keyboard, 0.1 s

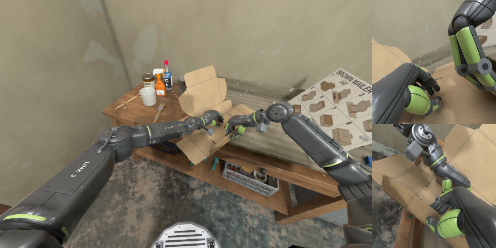R 213 454 387, -10 99 -4, -75 -5 66, 0, tips 20 42 122, 26 55 125, 4 53 123, -12 53 122, -28 55 110. L 188 480 503, 60 76 25, -47 59 -66, 9, tips 15 -36 124, 21 -61 126, 4 -61 125, -13 -61 121, -28 -63 109. Base. Head -2 44. Camera 581, 0 70 72, 100 0 0

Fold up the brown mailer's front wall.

R> a3 f1 w4 k4 l2 L> z35 thumb 0 -1 0
